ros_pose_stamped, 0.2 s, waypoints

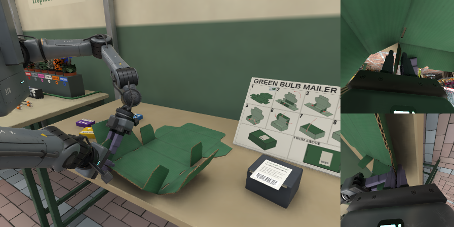R 344 -167 39, 38 60 -71, -63 -40 -67, 7. L 354 -89 59, -50 -35 -79, 55 -83 2, 22. Base. Camera 374 -795 458, 28 89 -37, 95 -31 -3
right_pose: {position: {x: 0.3440, y: -0.1668, z: 0.0392}, orientation: {x: -0.834, y: 0.397, z: -0.045, w: 0.380}}
right_gripper: {position: 0.0069}
left_pose: {position: {x: 0.3544, y: -0.0893, z: 0.0588}, orientation: {x: 0.907, y: 0.269, z: -0.306, w: 0.103}}
left_gripper: {position: 0.0223}
base: {forward: 0.0000, left: 0.0000, turn_left: 0.000}

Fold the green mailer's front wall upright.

right_pose: {position: {x: 0.3427, y: -0.1675, z: 0.0381}, orientation: {x: -0.837, y: 0.395, z: -0.037, w: 0.376}}
right_gripper: {position: 0.0000}
left_pose: {position: {x: 0.3683, y: -0.0797, z: 0.0815}, orientation: {x: 0.906, y: 0.270, z: -0.308, w: 0.107}}
